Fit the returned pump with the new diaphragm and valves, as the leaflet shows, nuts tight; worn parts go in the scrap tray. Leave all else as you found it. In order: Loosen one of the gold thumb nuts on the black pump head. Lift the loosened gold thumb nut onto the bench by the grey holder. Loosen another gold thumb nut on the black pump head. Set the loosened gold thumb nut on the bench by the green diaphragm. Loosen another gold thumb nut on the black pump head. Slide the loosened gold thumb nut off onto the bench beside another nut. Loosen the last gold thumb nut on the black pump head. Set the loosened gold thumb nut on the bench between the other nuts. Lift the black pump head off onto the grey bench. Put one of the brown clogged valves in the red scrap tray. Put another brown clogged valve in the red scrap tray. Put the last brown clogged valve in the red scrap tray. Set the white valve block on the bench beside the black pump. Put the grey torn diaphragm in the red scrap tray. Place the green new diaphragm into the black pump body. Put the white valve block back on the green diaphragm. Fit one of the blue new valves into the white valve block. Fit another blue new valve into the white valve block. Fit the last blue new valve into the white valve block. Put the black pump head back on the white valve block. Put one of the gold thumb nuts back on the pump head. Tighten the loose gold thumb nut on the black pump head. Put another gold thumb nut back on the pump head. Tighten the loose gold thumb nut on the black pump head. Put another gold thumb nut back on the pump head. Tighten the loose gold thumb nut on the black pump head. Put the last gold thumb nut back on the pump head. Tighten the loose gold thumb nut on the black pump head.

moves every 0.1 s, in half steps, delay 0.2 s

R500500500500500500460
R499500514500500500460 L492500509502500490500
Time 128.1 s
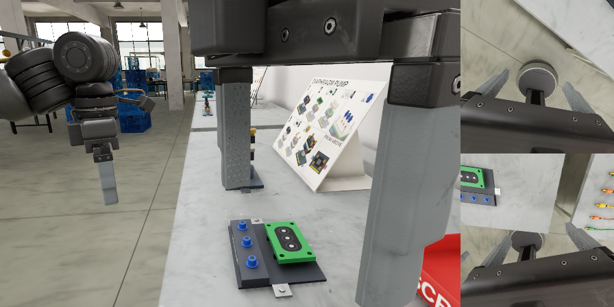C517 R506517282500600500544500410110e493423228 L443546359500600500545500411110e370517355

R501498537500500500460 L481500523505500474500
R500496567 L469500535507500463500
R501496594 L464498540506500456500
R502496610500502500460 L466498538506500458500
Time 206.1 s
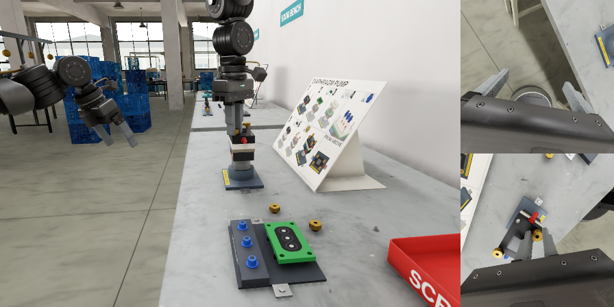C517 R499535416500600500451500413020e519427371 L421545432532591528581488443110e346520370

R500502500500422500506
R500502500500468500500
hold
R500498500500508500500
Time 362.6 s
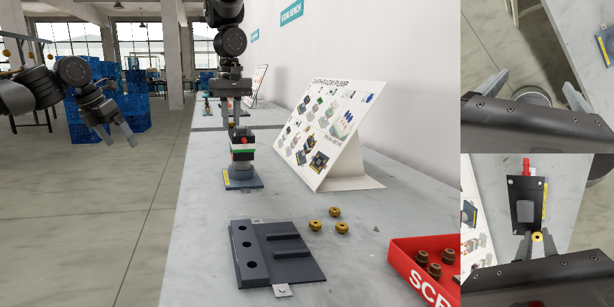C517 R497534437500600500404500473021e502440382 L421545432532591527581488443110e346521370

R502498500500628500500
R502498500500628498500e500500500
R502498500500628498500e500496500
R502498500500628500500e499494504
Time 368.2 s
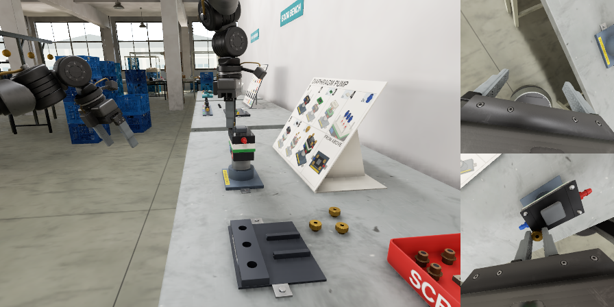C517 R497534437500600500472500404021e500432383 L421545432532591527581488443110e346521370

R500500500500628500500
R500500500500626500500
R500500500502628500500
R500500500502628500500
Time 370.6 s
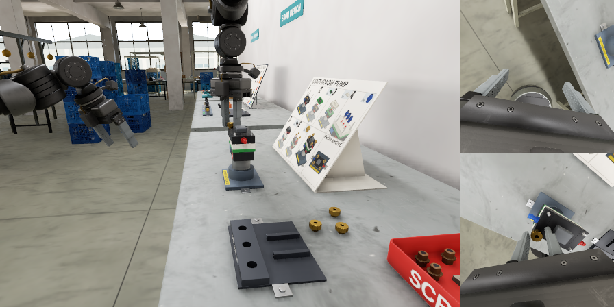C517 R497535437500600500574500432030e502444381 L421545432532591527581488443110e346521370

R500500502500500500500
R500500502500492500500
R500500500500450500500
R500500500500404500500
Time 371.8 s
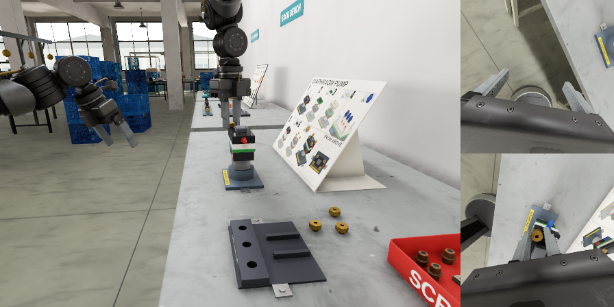C517 R497535437500600500568500573027e501436383 L421545432532591527581488443110e347521370

R500500502500372500500e498502500
R500498500500374500500e500502498
R500500498500374500500e503502496
R500498500502374500500e504498499
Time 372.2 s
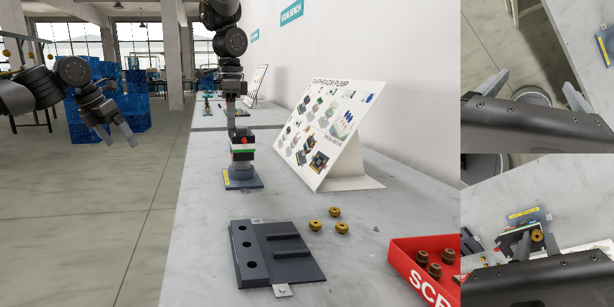C517 R497535437500600500485500599027e501434383 L421545432532591527581488443110e347521370

R500502500502372500500e504502501
R500500500500372500500e498498500
R500500500500372500500e498498502
R500498502500374500500e498500500
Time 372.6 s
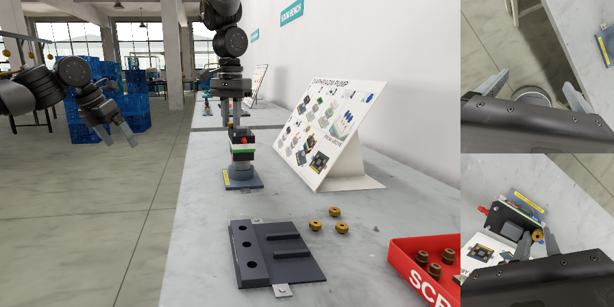C517 R497535437500600500414500550027e501434383 L421545432532591527581488443110e347521370

R500500500500374500500e500502498
R500500500500374500500e498498500
R500500500500372500500e498498500
R500498500500372500500e500500498
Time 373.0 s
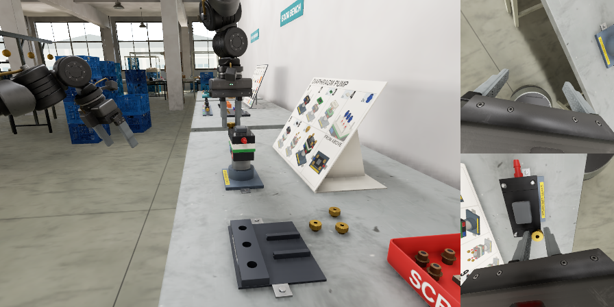C517 R497535437500600500407500464027e501434383 L421545432532591527581488443110e347521370

R498500498500372500500
R500500500500372500500e495486503
R500500500500372500500
R500500500500382500473
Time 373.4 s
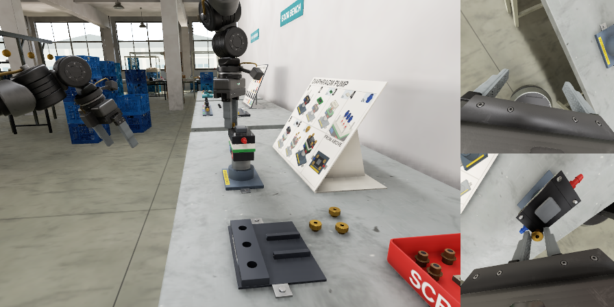C517 R497535437500600500471500404027e501433383 L421545432532591527581488443110e347521370

R500498498500424500500
hold
hold
R500498500500500502500
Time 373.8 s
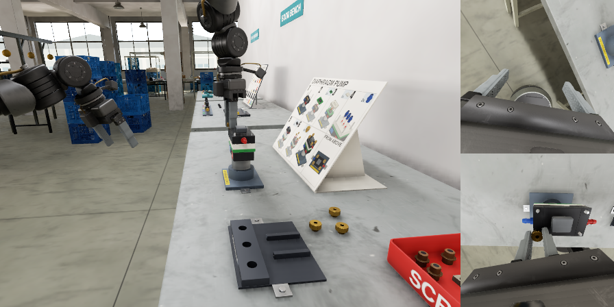C517 R497535437500600500537500407020e499429384 L421545432532591527581488443110e346521370

hold
R500498500500500500500
hold
hold
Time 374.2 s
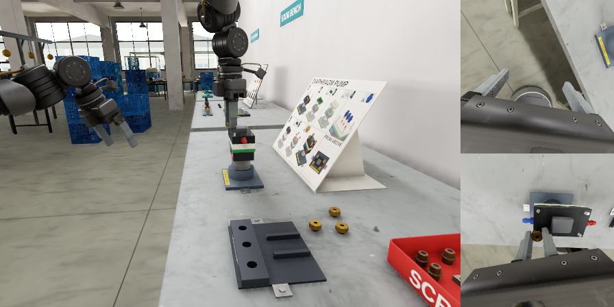C517 R497535437500600500537500407020e499429384 L421545432532591527581488443110e346521370

hold
hold
R500496500
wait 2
R498496500500550500500
R498496502500600500500
R498496502500624500500
R498496502500628500500
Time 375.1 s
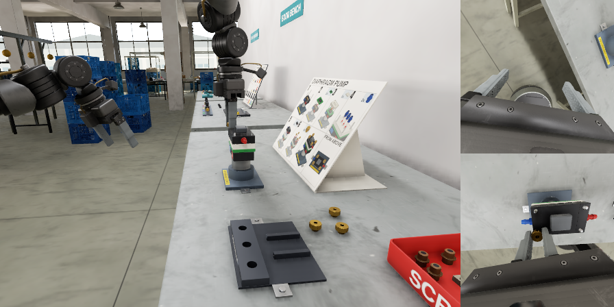C517 R497535437500600500516500401020e499430384 L421545432532591527581488443110e346521370

R500496502500628500500
R500496502500628500500
R500496502500628500500
R500496502502628500500
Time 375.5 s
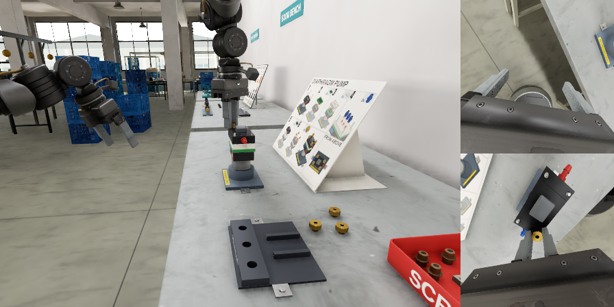C517 R497535437500600500433500426020e501436383 L421545432532591527581488443110e346521370

R500496502502628500500
R500496502500626500500
R500496502500628500500e498510498
R500496502500628500500
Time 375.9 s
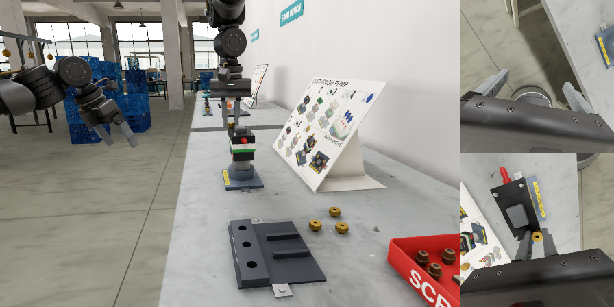C517 R497535437500600500400500506020e502441381 L421545432532591527581488443110e346521370

R500496502500628500500e500498500
R500496502500626498500e500494498
R500496502500626498500e500494498
R500496502500628500500e500498500
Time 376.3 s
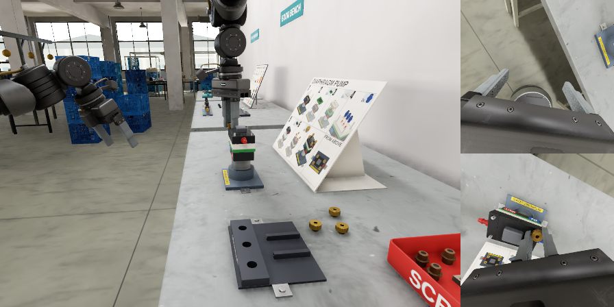C517 R497535437500600500442500582020e502444381 L421545432532591527581488443110e346521370

R500496502500628500500e498498502
R500496500500628500500e499498504
R500496500500628500500e502498500
R500496500500626500500e499498504
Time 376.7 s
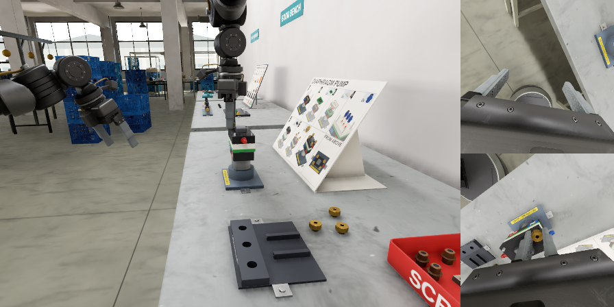C517 R497535437500600500528500596020e502443381 L421545432532591527581488443110e346521370

R500496500500628500500e499498504
R500496500500628500500e497498506
R500496500500628500500e499500504
R500496500500628500500e500502502
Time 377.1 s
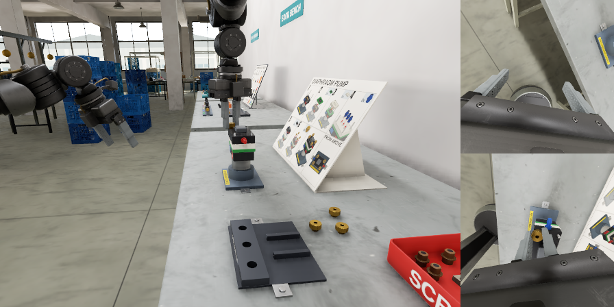C517 R497535437500600500593500538020e502443381 L421545432532591527581488443110e346521370

R500496500500626500500e499498504
R500496500500618500510
R500496500500578500506
R500496500500532500500
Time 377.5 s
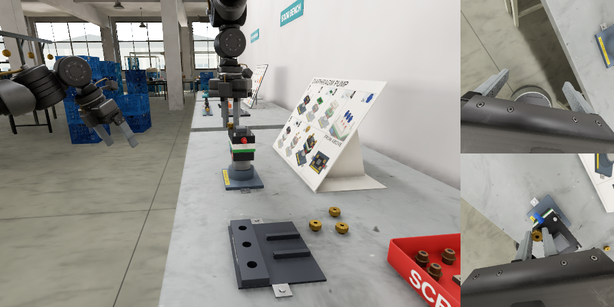C517 R497535437500600500588500452020e502444381 L421545432532591527581488443110e346521370

hold
R498502498
hold
R500502500500492500500
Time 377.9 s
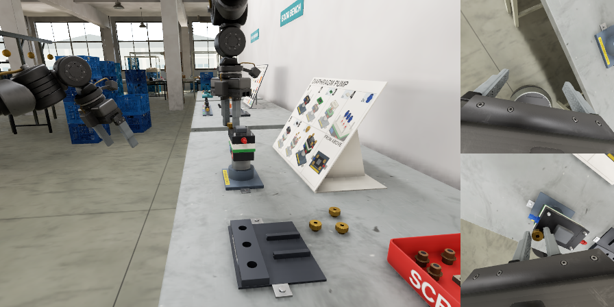C517 R497534437500600500573500432026e502444381 L421545432532591527581488443110e346521370

R500500500500450500500
R498498500500406500500e500476508
R498498500500380500500
R500498500500376500500
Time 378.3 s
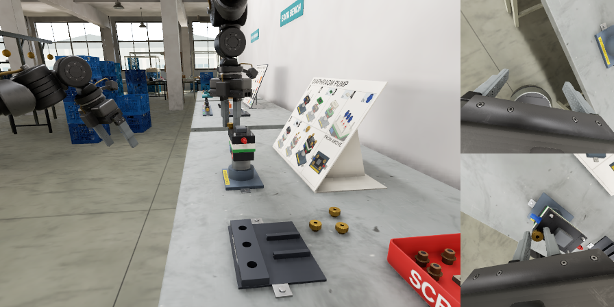C517 R497535437500600500587500450026e502444381 L421545432532591527581488443110e346521370

R500500498500378500500
R500500498500378500500
R502500500500376500500e495470507
R500500500500376500500
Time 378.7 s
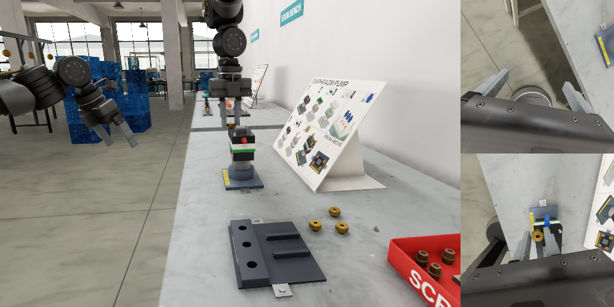C517 R497535437500600500594500534026e502439382 L421545432532591527581488443110e346521370

R500498500500376500500e497488504
R500498500500376500500e500500498
R500500500500376500500e498498500
R500500500500376498500e498496500
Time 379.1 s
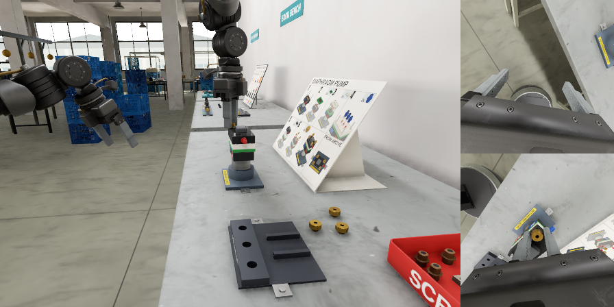C517 R497534437500600500534500594026e501434383 L420545432532591527581488443110e346521370

R500500500500376500500e500502498
R500500500500376500500e500500498
R500500500500374500500e500502498
R500498500500374500500e500500498
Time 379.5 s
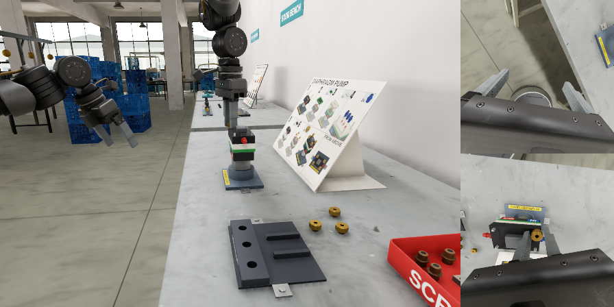C517 R497535437500600500449500586026e500434383 L421545432532591527581488443110e347521370

R500502498500376500500
R502498500500376500500e500496500
R498498500500374500500e500498498
R498500500500376502500e500504498
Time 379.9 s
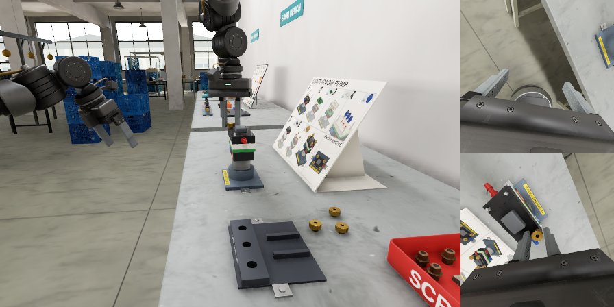C517 R497535437500600500401500515026e500434383 L421545432532591527581488443110e347521370

R500500500500376500500e500502498
R500502500500384500474e500506498
R500500500500424500500
R500500500500470500500
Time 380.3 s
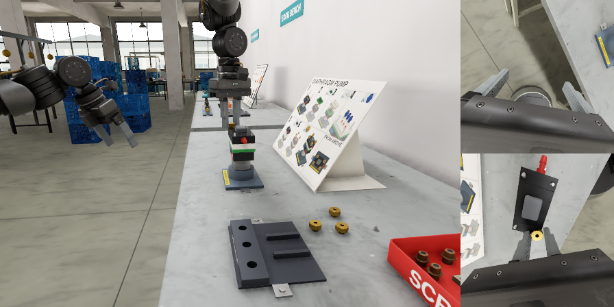C517 R497535437500600500425500434026e500434383 L421545432532591527581488443110e346521370

R500498500500494500500
hold
hold
R500498500500550500500
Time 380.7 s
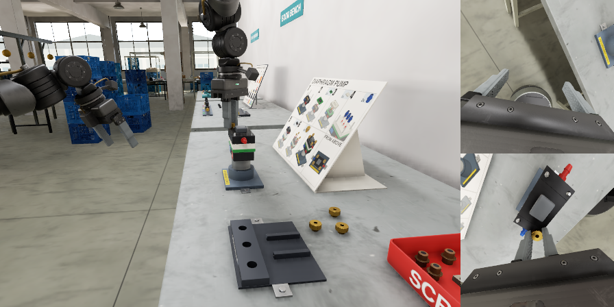C517 R497535437500600500443500418020e500434383 L421545432532591527581488443110e346521370

R500498500500600500500
R500498500500626500500
R500498500500626500500
R500498500500626500500
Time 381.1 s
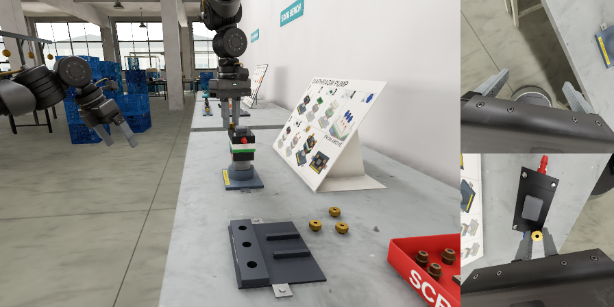C517 R497535437500600500413500451020e501436383 L421545432532591527581488443110e347521370

R500498500500628500500
R500498500500628500500
R500498500502626500500e504508499
R500498500500628500500e500498498
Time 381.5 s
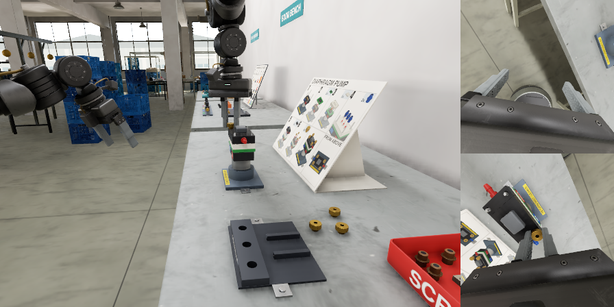C517 R497535437500600500407500538020e501442382 L421545432532591527581488443110e347521370

R500498500500626500500e500498500
R498498500500628500500e502500498
R498498500500628500500e502498498
R498498500500626500500e500498502
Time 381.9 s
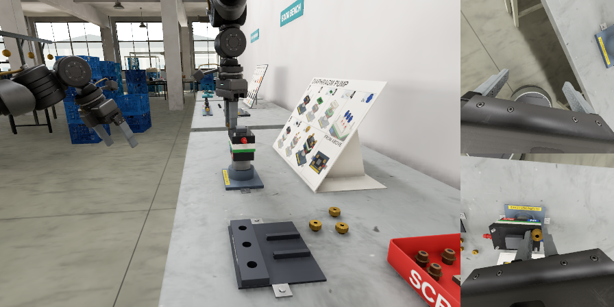C517 R497535437500600500472500596020e502443381 L421545432532591527581488443110e346521370

R498498502500626500500e495500503
R500498502500626500500e498498500
R500498502500628500500e498502502
R500498502500628500500e500500500
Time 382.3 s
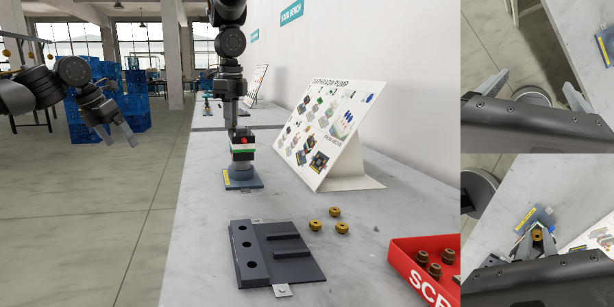C517 R497535437500600500557500582020e502443381 L421545432532591527581488443110e346521370

R500498500500628500500e500500502
R500498500500630500500e500498500
R500498498500628500500e500502502
R500498498500604500500e502498500
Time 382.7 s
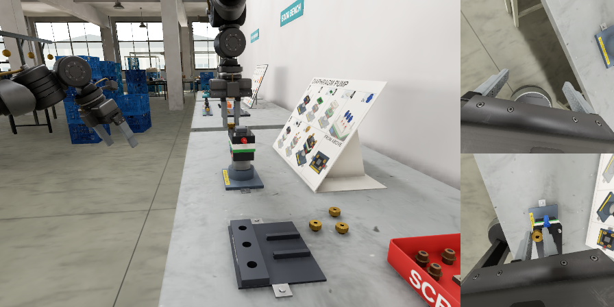C517 R497535437500600500600500508021e501443381 L421545433532591527581488443110e346521370

R498498498500576500500
R498498500500542500500
hold
hold
